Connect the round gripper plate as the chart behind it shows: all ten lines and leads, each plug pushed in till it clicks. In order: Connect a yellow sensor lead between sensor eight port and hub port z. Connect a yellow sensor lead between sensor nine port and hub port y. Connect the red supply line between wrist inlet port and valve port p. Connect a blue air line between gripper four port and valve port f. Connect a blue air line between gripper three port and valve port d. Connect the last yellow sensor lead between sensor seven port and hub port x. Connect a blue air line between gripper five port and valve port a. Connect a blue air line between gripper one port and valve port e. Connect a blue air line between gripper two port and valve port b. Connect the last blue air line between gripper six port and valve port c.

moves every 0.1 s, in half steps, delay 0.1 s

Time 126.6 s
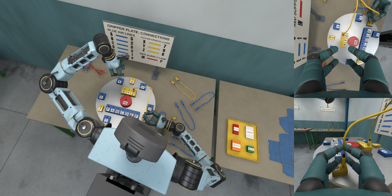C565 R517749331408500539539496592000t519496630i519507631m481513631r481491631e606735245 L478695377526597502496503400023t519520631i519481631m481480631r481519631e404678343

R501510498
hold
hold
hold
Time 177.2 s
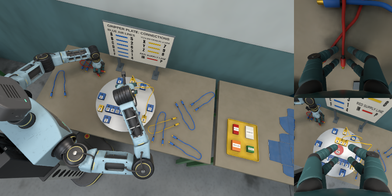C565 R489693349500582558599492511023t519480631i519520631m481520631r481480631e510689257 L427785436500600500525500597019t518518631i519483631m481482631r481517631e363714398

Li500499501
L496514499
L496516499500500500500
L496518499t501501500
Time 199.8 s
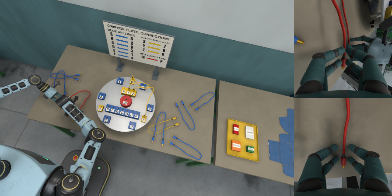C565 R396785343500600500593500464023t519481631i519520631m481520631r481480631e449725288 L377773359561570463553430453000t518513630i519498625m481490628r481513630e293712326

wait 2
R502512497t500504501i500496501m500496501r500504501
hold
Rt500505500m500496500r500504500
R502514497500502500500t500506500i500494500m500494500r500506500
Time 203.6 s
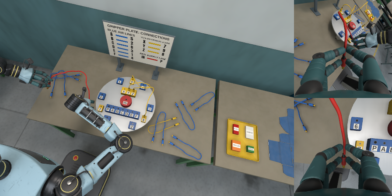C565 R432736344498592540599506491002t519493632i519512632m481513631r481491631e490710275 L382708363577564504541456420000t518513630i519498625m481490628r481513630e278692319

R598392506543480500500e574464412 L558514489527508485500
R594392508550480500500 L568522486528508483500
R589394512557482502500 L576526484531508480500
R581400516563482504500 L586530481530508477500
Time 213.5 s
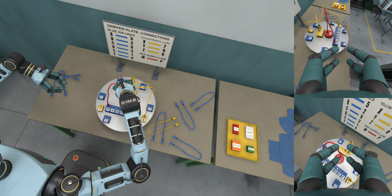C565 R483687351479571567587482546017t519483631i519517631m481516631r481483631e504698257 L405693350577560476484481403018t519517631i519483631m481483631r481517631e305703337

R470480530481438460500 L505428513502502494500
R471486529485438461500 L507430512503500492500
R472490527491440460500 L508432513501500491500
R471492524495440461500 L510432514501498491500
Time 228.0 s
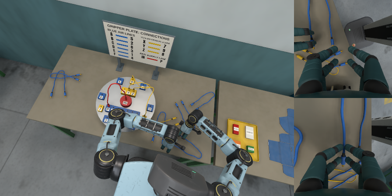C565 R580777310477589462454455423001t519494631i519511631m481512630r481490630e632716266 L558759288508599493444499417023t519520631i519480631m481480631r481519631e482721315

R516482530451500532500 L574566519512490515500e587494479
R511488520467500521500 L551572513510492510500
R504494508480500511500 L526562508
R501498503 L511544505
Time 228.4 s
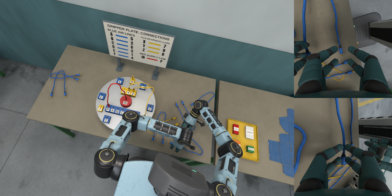C565 R583774314463572442464431437001t519494631i519511631m481512630r481490630e623716274 L568771291499600500449499414023t519520631i519480631m481480631r481519631e495721311

L502524501
hold
L498504499
hold
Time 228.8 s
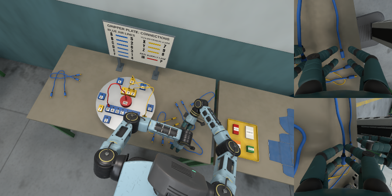C565 R583774314463572441464430438001t519494631i519511631m481512630r481490630e622716274 L569774292500600500449500414023t519520631i519480631m481480631r481519631e495722311

hold
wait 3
L496498499
hold
hold
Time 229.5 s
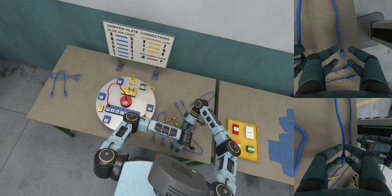C565 R583774314463572441464430438001t519494631i519511631m481512630r481490630e622716274 L569774292500600500449500414023t519520631i519480631m481480631r481519631e495722311

L498500499
hold
L498500499
L500502500500496500500
L501504503500486500500
L502514504500478500500
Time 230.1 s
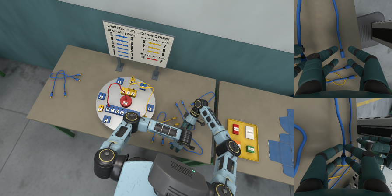C565 R583774314463572441464430438001t519494631i519511631m481512630r481490630e622716274 L569775292500600500450500413023t519520631i519480631m481480631r481519631e495722310

L503524507500474500500
L501538506500476500500
L501548503500484500500
L499550502500490500500
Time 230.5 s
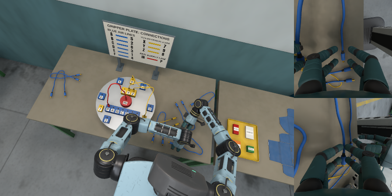C565 R583774314463572441464430438001t519494631i519511631m481512630r481490630e622716274 L570780293500600500463500407023t519520631i519480631m481480631r481519631e495725308

L498544499
L498530499
L498516499
hold
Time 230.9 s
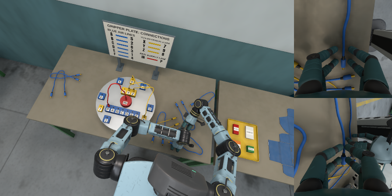C565 R583774314463572441464431438001t519494631i519511631m481512630r481490630e622716274 L570785293500600500466500406023t519519631i519480631m481480631r481519631e495727307

hold
Lr500501501
hold
Lt500496501i500504501m500504501r500496501
Lt500496500
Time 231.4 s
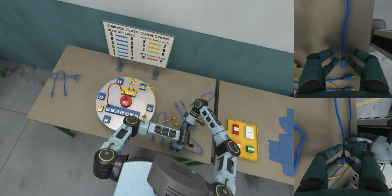C565 R583774314463572441464430438001t519494631i519511631m481512630r481490630e622716275 L570785293500600500466500406022t518519631i519480631m481480631r481519631e495727307

Lt500495500i500504500m500504500
Lt500494500i500506500m500506500r500494500
Lt500495500
Lt500495500m500505500
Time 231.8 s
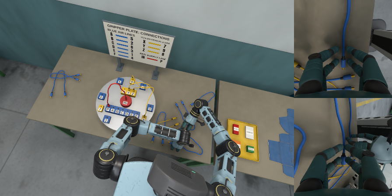C565 R583774314463572441464430438001t519494631i519511631m481512630r481490630e622716275 L570785293500600500466500406012t518513631i519485631m481485631r481517631e495727307

Lt500495500i500505500m500505500r500494500
Lt500495500i500505500m500505500r500494500
Lt500495500i500505500m500505500
Lt500495500i500505500m500501500r500499500
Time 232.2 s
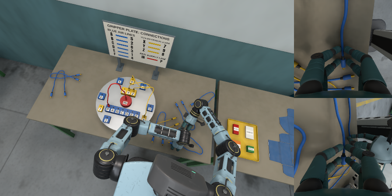C565 R583774314463572441464430438001t519494631i519511631m481512630r481490630e622716275 L570785293500600500466500406004t518508631i519488631m481487632r481514632e495727307

Lt500494500i500506500
Lt500493499m500500499
Lt500495499i500507499
Lt500489495i500515493m500515494r500485494
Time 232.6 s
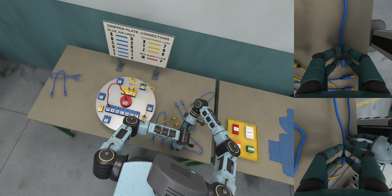C565 R583774314463572441464431438001t519494631i519511631m481512630r481490630e622716275 L570785293501600499466500406003t518507633i519488632m481486631r481515632e495727307

Lt500481489i500527484m500527486r500473486
Lt500475484i500536476m500535479r500465478
hold
Lr500467479
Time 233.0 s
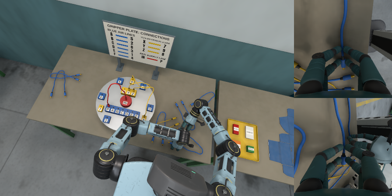C565 R583774314463572441464431438001t519494631i519511631m481512630r481490630e622716275 L570785293501600499466499406002t518507632i519489631m481489630r481512631e495727307

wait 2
R502488501500502500500 L497504501
R503474502503506499500 L497494501
R509450508507512497500 L497480501
R514428515511520495500 L497466501
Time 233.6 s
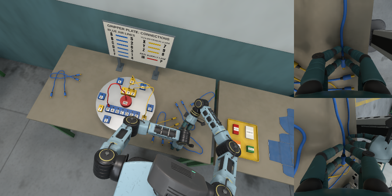C565 R583771315462573443462431438001t519494631i519511631m481512630r481490630e624715273 L570785293500600499466499406002t518507632i519489631m481490631r481512631e495727307

R521402522514532493500 L497458498
R528384526516540491500 L494456498e500482514
R532374531518546488500 L485450504499502497500e485480521
R532372534519548486500 L474440509497504493500
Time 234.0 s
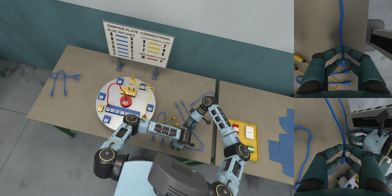C565 R588751320455580461445441442001t519494631i519511631m481512630r481490630e634709268 L569777294501600500466500406002t518507632i519489631m481490631r481512631e494724310

R530374535518550484500e539442478 L459424518495506487500
R528376534517552482500e531444483 L447410524491506482500
R521382529512556482500e524442490 L434396530489508478500
R514392522508558481500 L425386536487508477500
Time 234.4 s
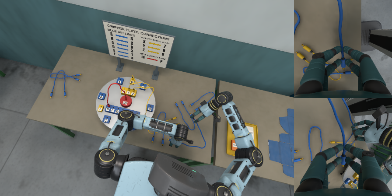C565 R593732326455588481425452454001t519494631i519511631m481512630r481490630e640699265 L563764297509599496463500407001t518507632i519489631m481490631r481512631e481721315

R507406514501558481500 L419380537488510475500
R502420508495558482500 L418378539488508475500
R498430503490558483500 L419376541488506475500
R491436499486560485500 L424376545488504475500
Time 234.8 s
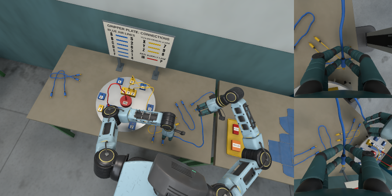C565 R595716329462592497409462484001t519494631i519511631m481512630r481490630e642691264 L550743303525596488458499409001t518507631i519489631m481490631r481512631e463716318

R486442495482564488500 L429374544491500474500
R483446493480568491500 L435372545494496474500
R482452490476568493500e491468513 L440372546496494473500e460476495
R479458488475570498500e494458505 L447374546498490474500e450460495
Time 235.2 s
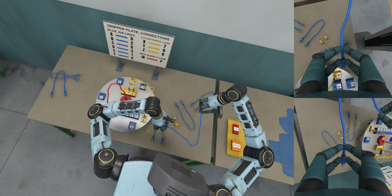C565 R593706329468595500408469525001t519494631i519511631m481512630r481490630e640686267 L538720311540590484459502409001t518507631i519489631m481490631r481512631e450710317

R480464487473570504500e499460497 L452378545500488476500
R480468484473570508500e502472494 L458378544501486477500
R481472482475568512500e504488493 L464382543503484478500
R481476482478566514500 L467388541505482479500
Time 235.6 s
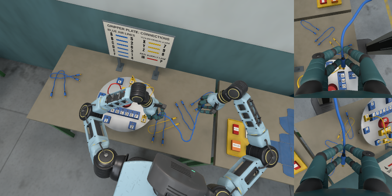C565 R589700327466594499428475565001t519494631i519511631m481512630r481490630e640680266 L530699320554583487466508406001t518507631i519489631m481490631r481512631e443702317

R482484483483558515500 L475406536505484482500
R486488485485546514500 L482426526506488485500
R492492490492528509500 L489454517504492491500
L496478507
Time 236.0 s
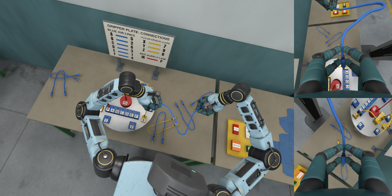C565 R586697325459591502456479587001t519494631i519511631m481512630r481490630e642680263 L526683326563577495476513404001t518507631i519489631m481490631r481512631e442697318

hold
hold
hold
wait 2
R499500497
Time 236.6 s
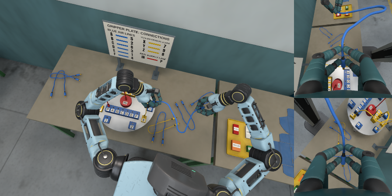C565 R586697324458591502459479589001t519494631i519511631m481512630r481490630e642680263 L526681327564577496477514404001t518507631i519489631m481490631r481512631e442697318

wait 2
L501500496 B501502504
Rt500524486 B506508516
B512515532
B517522547
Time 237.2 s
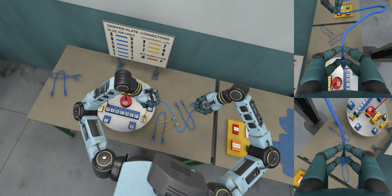C565 R580697330457590500455478586001t519494631i519511631m481512630r481490630e638681272 L520681329564577499482515403001t518507631i519489631m481490631r481512631e435697317

B521529558
B523533565
L495498497 B523533567
B522531563
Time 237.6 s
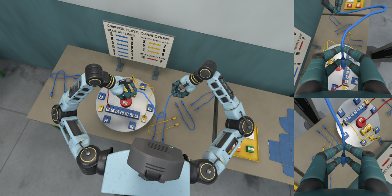C565 R546697353459591491439479576001t519494631i519511631m481512630r481490630e616680306 L487682340563577511501514401001t518507631i519489631m481490631r481512631e408697311

B520527556
B516522545
B511514530
B505506513
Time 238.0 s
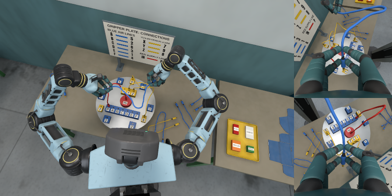C565 R520697363461591486429480567001t519494631i519511631m481512630r481490630e596680327 L463682343561577520514514402001t518507631i519489631m481490631r481512631e389697303

hold
hold
hold
hold
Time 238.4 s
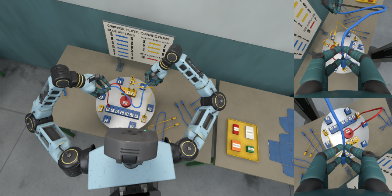C565 R521697363460591486429479567000t519495631i519511631m481512630r481490630e595681328 L464681342560577520515514402001t518507631i519489631m481490631r481512631e389697303

hold
hold
hold
hold
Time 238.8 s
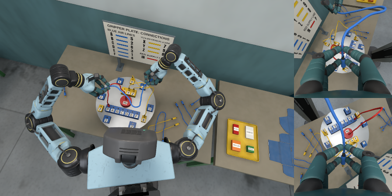C565 R520697363460591486428479567000t519495631i519511631m481512630r481490630e595681328 L463682343561577520515514402001t518507631i519489631m481490631r481512631e389697303

hold
hold
R497500501 L502502497
R496504509497502501500 L522510481496508499500
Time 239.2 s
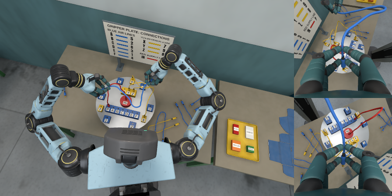C565 R520697363460591486428479567000t519495631i519511631m481512630r481490630e595681328 L463682343561577520515514402001t518507631i519489631m481490631r481512631e389697303

R493508522494504501500 L546520464494514498500
R490514537493508503500 L572534445489522498500
R485518548491510503500 L589544433486528495500
R483522554488512507500 L601552426485532494500
